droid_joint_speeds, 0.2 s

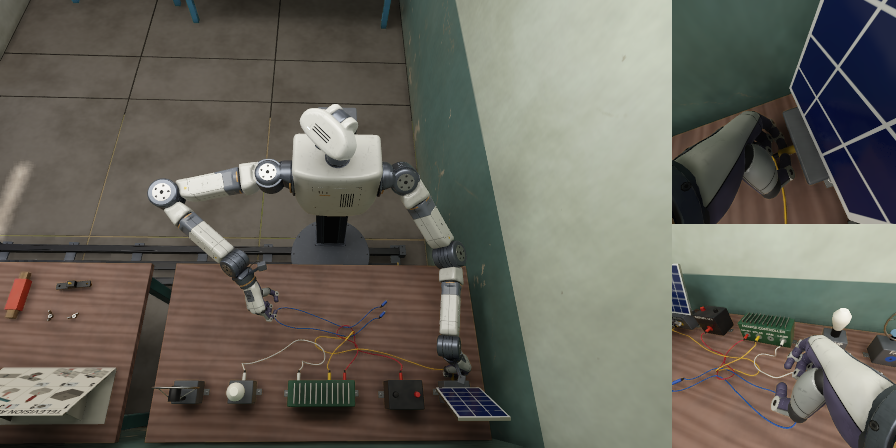R joints 76 82 -90 132 59 -33 78, 460 -199 207, 2 61 -79, 100 -4 0, 12, tips 17 28 106, 18 66 107, 6 44 74, -10 40 66, -21 39 60. L joints 45 36 -37 64 23 -80 114, 679 434 31, 38 -23 -90, 4 -96 26, 0, tips 18 -35 106, 20 -56 108, 6 -45 62, -10 -44 56, -23 -42 50. Torso joints 722. Base. Camera 735 -45 1518, -41 3 -91, 1 100 4

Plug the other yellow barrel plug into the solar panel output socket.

[0.00, 0.00, 0.00, 0.00, 0.00, 0.00, 0.00, 0.87, 0.000, 0.000, 0.000, 0.000, 0.000, 0.000, 0.000, 0.000, 0.000, 0.000, 0.000, 0.000, 0.000, 0.000, 0.000, 0.00, 0.00, 0.00, 0.00, 0.00, 0.00, 0.00, 0.97, -0.011, 0.077, 0.035, -0.006, -0.070, 0.036, 0.000, 0.000, -0.006, 0.000, 0.000, 0.000, -0.002, -0.005, -0.006, 0.000, 0.000, 0.000, 0.00]
